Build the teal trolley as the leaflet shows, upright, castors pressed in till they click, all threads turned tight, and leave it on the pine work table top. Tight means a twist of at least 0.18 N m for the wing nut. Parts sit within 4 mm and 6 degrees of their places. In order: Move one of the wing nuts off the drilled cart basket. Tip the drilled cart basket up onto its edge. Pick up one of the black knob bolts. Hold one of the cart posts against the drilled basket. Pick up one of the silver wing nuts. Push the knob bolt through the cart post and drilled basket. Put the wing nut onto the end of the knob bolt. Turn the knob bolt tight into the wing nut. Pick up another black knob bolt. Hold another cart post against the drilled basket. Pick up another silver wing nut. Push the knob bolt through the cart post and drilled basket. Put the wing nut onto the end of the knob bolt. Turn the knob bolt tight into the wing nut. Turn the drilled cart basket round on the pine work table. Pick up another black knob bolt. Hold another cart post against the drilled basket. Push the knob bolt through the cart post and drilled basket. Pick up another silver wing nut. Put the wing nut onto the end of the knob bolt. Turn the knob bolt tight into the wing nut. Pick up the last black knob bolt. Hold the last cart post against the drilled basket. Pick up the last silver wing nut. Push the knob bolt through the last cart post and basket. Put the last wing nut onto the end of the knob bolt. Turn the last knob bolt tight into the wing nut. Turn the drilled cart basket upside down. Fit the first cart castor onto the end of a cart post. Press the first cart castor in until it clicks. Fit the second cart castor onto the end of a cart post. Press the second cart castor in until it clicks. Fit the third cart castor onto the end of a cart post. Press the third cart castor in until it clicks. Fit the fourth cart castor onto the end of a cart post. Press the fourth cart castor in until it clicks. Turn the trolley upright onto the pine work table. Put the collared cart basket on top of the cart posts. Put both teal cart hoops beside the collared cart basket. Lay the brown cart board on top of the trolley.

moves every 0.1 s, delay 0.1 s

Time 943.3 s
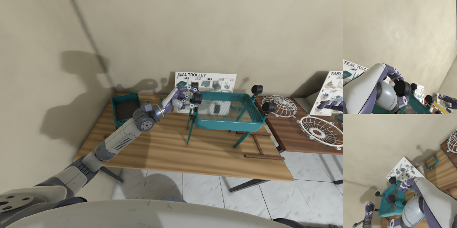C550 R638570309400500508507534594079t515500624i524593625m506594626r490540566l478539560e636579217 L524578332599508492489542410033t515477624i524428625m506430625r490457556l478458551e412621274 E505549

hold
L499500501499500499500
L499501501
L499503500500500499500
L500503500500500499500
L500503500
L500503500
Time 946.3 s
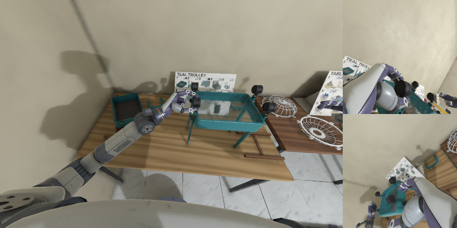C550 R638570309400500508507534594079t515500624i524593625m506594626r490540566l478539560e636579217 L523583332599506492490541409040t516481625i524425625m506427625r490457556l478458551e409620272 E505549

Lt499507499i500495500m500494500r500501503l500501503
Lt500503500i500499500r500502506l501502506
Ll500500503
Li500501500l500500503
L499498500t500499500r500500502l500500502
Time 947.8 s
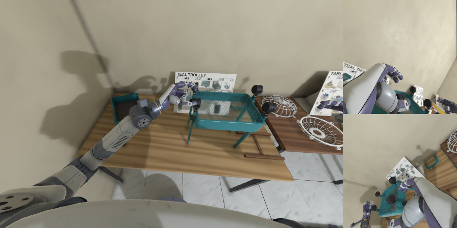C550 R638570309400500508507534594079t515500624i524593625m506594626r490540566l478539560e636579217 L521573332599506492490541409050t515486624i524421625m506421625r490460566l479461560e411620275 E505549

hold
hold
L501500500499501501500t500488500i500512500m501511500
L501499501498503503500
L501498501497506506500t500489500i500512500m500512500
L501497502497509508500t500492500m500505500
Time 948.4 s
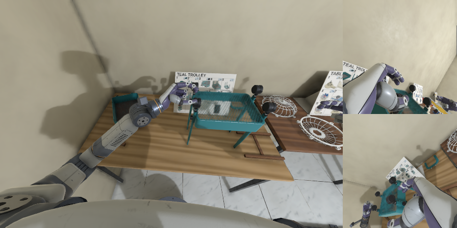C550 R638570309400500508507534594079t515500624i524593625m506594626r490540566l478539560e636579217 L522573332599509489486539409030t515476624i524431625m507430625r490460566l479461560e410618276 E505549

L502497502496510511500t500497500i500505500m500505500
L501497502496510513500t500497500e481455531
L502496501496509514500t500497499
L502495501497508515500t500490497i499505498m500505498r500500498l500499498
L502496501497507516500t500497499i500502499m500501499r500500499l500500499
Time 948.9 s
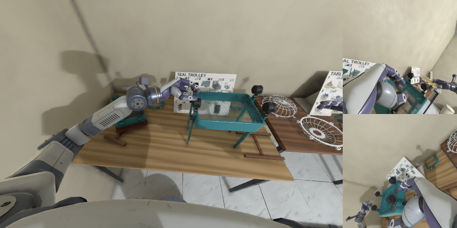C550 R638570309400500508507534594079t515500624i524593625m506594626r490540566l478539560e636579217 L523572332591529470463526411017t516469624i524437625m507437625r490460566l479461560e400598292 E505549

L502496501498506516500t500494499i500503499m500503499r500500498l500500499
L503496501499505517500t501493498i500504499m499504499r500500497l500500498
L503496500500504517500m499504499l501500497
L503496500500502517500t499507502i500496502m500497502r500500502l500500502
L503496500501501517500r500500502l500500502e510470518
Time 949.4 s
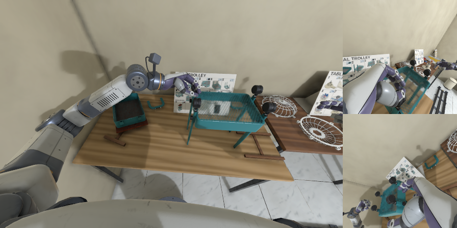C550 R638570309400500508507534594079t515500624i524593625m506594626r490540566l478539560e636579216 L523571332575553461449510415001t516459621i523443623m506442623r490460562l479461556e403584303 E505549

L503496500501499517500r500500502l500500502
L503496499502498517500i500498500r500500502l500500501
L503497499503498517500
L503497500503497517500r500500501
L503497499503496517500
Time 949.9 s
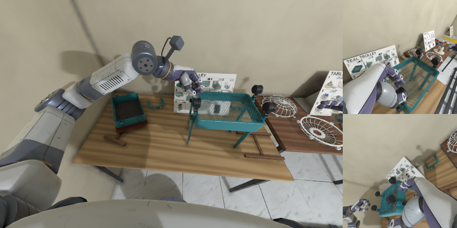C550 R638570309400500508507534594079t515500624i524593625m506594626r490540566l478539560e636579217 L524570332555576465450496414017t515469624i523437625m506438625r490460566l478461559e409569311 E505549

L503497499504495516500
L503497499505494516500
L503497499505493515500
L503497498505492515500
L503498499505492514500
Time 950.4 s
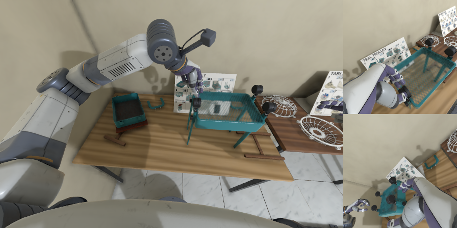C550 R638570309400500508507534594079t515500624i524593625m506594626r490540566l478539560e636579217 L525569332531592478464490407017t515469624i523437625m506438625r490460566l478461559e422551318 E505549

L503498499506492514500
L503498498507491513500
L503498498507491513500
L503499498506491512500e524476500
L503500499506491511500e521471497
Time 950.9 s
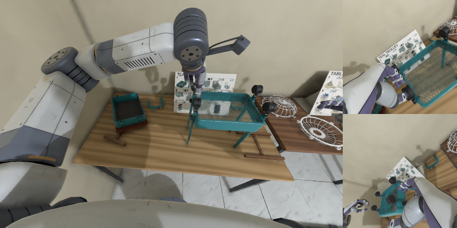C550 R638570309400500508507534594079t515500624i524593625m506594626r490540566l478539560e636579217 L525568332510599492483494402017t515469624i523437625m506438625r490460566l478461559e435539319 E505549

L502502499506492509500e518470495
L501505499505494507500
L501507500503496504500
L500507500
L500505500
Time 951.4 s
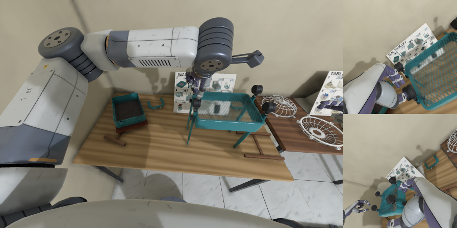C550 R638570309400500508507534594079t515500624i524593625m506594626r490540566l478539560e636579217 L526570332500600500493500400017t515469624i523437625m506438625r490460566l478461559e441531318 E505549

L500503500
hold
hold
hold
L500502500
L500504500500501500500
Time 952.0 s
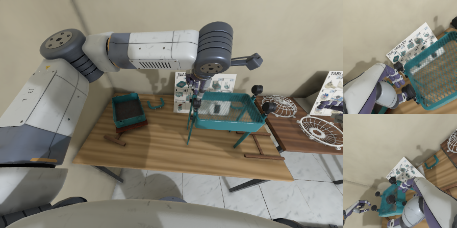C550 R638570309400500508507534594079t515500624i524593625m506594626r490540566l478539560e636579216 L526572332500600500493500400017t515469624i523437625m506438625r490460566l478461559e441531318 E505549

L500506499500502500500
L500507499
L500507500500501500500
L501507500
L500507500
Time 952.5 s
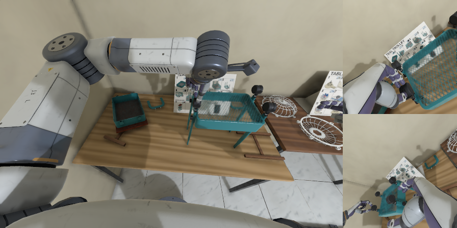C550 R638570309400500508507534594079t515500624i524593625m506594626r490540566l478539560e636579216 L526575332500600500490500400017t515469624i523437625m506438625r490460566l478461559e441534318 E505549

L500506500
L500507500
L500509500
L500511500
L500513501t501498500m500502499
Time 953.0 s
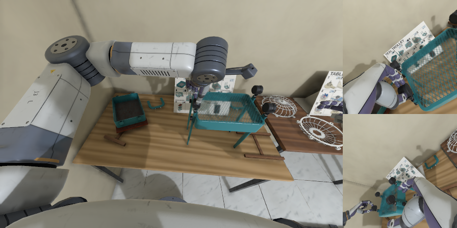C550 R638570309400500508507534594079t515500624i524593625m506594626r490540566l478539560e637579217 L526577332501600501490501400020t514471624i523437625m506435626r490460566l478461559e441535319 E505549

L500513501
L500514501
Lt502494499i500502500m500504499r500500499l501500499
Lt502492498i500503499m500505498r500500497l501500497
hold
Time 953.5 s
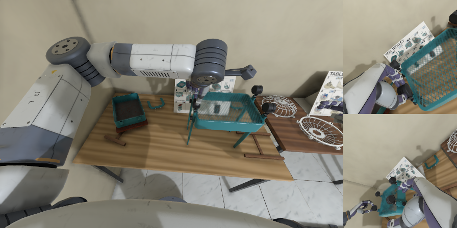C549 R638570309400500508507534594079t515500624i524593625m506594626r490540566l478539560e637579217 L526577332501600501490501400021t513472624i524437625m507435626r490460566l479461559e441535319 E505549

Lr500500497
Lm499505499r500499498l500499498
hold
L500513501
hold
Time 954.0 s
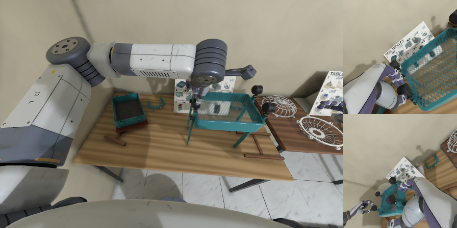C549 R638570309400500508507534594079t515500624i524593625m506594626r490540566l478539560e637579217 L526577332501600501490502400021t513472624i524438625m506435625r490459562l479460556e441535319 E505549

L500514501l500500501
L500515501
L500516501
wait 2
L500514501
L500512501
L500507501
L500502501
L500497501
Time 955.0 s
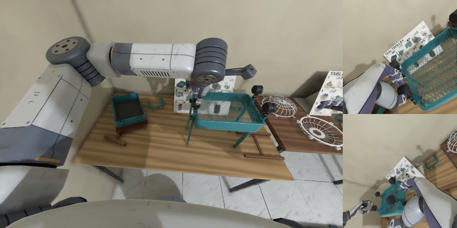C550 R638570309400500508507534594079t515500624i524593625m506594626r490540566l478539560e636579217 L526577332500600500490500400021t514472624i524437625m506435626r490459562l479460556e441535319 E505549

L500492500e501491498
L500489500t501493499
L500489499t501497499
L500491500t500505502i500497501m500498501r500501503l500502503
L500494501
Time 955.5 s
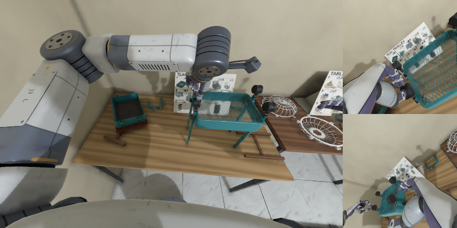C550 R638570309400500508507534594079t515500624i524593625m506594626r490540566l478539560e636579217 L526572332500600500490500400009t516464623i523440624m506440624r490459562l479460556e441532318 E505549

Lr500501503
Ll500499501
hold
L500500500
hold
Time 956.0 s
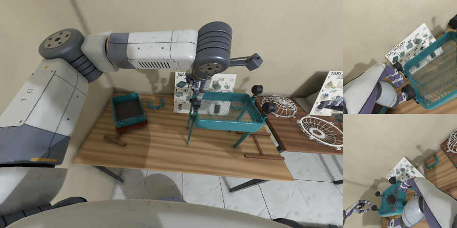C550 R638570309400500508507534594079t515500624i524593625m506594626r490540566l478539560e636579217 L526571332500600500490500400017t515469625i523437625m506438625r491460565l478461559e441531318 E505549

hold
R500500500 L500495500
L500489500
L500484500
L500481500e500483495
